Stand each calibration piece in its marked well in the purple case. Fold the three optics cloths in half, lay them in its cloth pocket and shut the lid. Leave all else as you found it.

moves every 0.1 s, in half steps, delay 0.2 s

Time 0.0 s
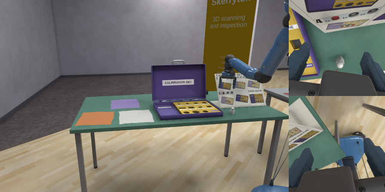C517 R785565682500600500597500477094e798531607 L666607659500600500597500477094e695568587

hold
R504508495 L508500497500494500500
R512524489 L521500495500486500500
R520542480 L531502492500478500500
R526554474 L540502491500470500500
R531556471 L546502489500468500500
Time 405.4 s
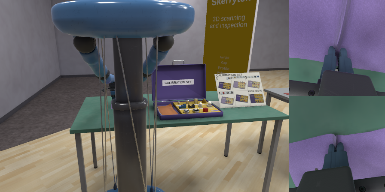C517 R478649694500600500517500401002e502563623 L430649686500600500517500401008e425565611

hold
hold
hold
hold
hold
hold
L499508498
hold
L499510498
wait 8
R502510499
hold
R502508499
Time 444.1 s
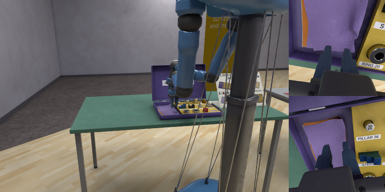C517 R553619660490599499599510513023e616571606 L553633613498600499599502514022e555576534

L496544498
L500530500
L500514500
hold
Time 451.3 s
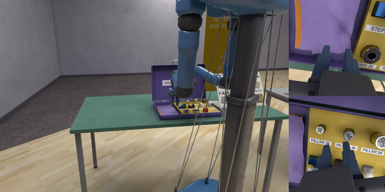C517 R587620662484597519588506548023e639577585 L554628616500600506599500513028e555576532

R544500503510488500500 L486476505507500503500
R521500502504494499500
R506502501502498499500 L498498501
hold
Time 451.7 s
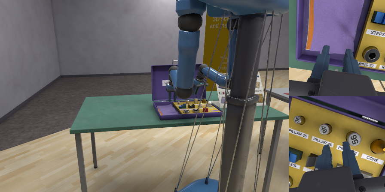C517 R602620662479594527580501560023e644577574 L550620617498599514599500513028e554576531

hold
B500500499
B496499492
B490497480
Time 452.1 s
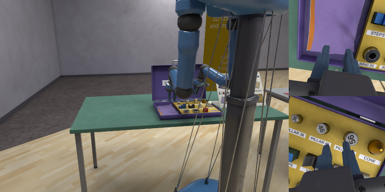C517 R602620663479594527579500561023e644576573 L549620617498599514599500513028e554576531

B484495466
L506496498 B478494454
L506496498 B472492443
B469491435
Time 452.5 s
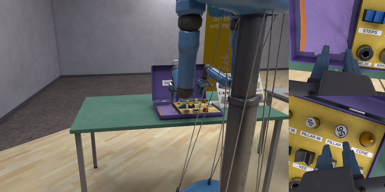C517 R613620661481594528583500556023e650576569 L557620619499599514600500507028e557576532

B467491431
B466492429
B466492430
B469492435
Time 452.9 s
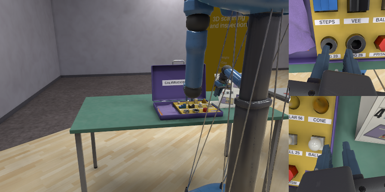C517 R649620649487594531592500539023e666576552 L586619618501599514599500488028e569576533

B473493442
B478494452
B483495464
B489497478
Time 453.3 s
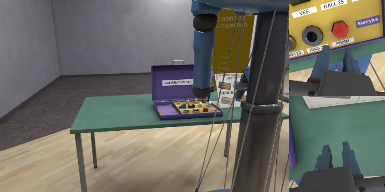C517 R681620629493594534598500520023e679576531 L614619612504599513595500468028e580576533

B496499491
hold
hold
hold
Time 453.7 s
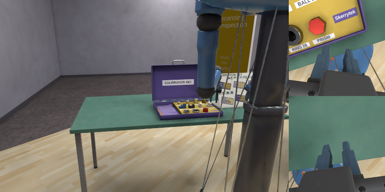C517 R693620620496594534599500512023e683576522 L624619608505599513592501461028e584576531

hold
hold
hold
hold
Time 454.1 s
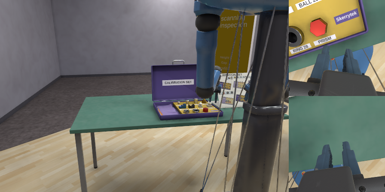C517 R692620621496594534599500513023e683576522 L623620609505599513592500461028e584576532

hold
hold
L490484517502506503500
L477466533505514507500
